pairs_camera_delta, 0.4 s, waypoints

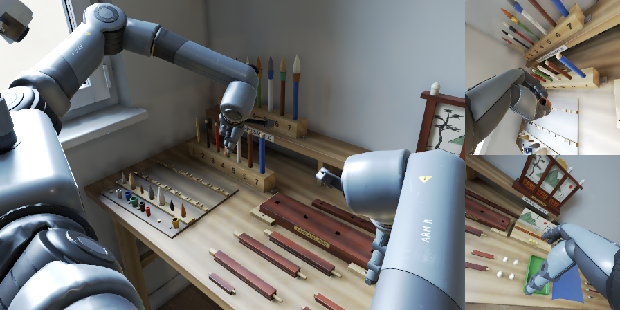R 260 165 597, 5 87 49, 87 -28 41, 96, tips 17 -13 122, 29 106 123, 6 107 125, -18 107 121. L -6 -25 1099, -21 80 56, -5 56 -82, 16, tips 17 -31 123, 25 -64 125, 6 -64 124, -14 -42 56. Base. Camera 711, -5 -87 -49

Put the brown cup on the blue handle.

R: position x=+0 y=+0 z=+0 thumb thumb_x=+0 thumb_y=+0 thumb_z=+0 | L: position x=+54 y=-46 z=+3 rotation rx=+0.6 ry=+12.3 rz=+13.0 grip=-15 thumb thumb_x=+2 thumb_y=-15 thumb_z=-4 index index_x=-1 index_y=+8 index_z=-3 middle middle_x=+0 middle_y=+8 middle_z=-3 ring ring_x=+0 ring_y=+0 ring_z=+0 | base forward=+0 left=+0 turn_left=+0.0
